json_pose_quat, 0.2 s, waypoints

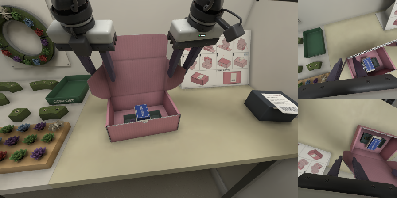R 536 -182 176, 40 6 -91, -16 99 -1, 42. L 538 63 177, 39 -7 -92, -17 -99 0, 42. Base. Head -10 37. Camera 155 -15 362, 79 -14 -60, -17 -98 0
{"right": {"position": [0.536, -0.182, 0.176], "rotation": [0.207, -0.080, 0.975, 0.014], "gripper": 0.042}, "left": {"position": [0.538, 0.063, 0.177], "rotation": [0.018, 0.975, -0.085, 0.203], "gripper": 0.042}, "base": [0.000, 0.000, 0.000], "head": [-0.174, 0.647]}

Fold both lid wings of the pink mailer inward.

{"right": {"position": [0.534, -0.167, 0.177], "rotation": [0.216, 0.007, 0.976, -0.002], "gripper": 0.040}, "left": {"position": [0.535, 0.048, 0.177], "rotation": [0.000, 0.977, 0.002, 0.215], "gripper": 0.038}, "base": [0.000, 0.000, 0.001], "head": [-0.172, 0.648]}
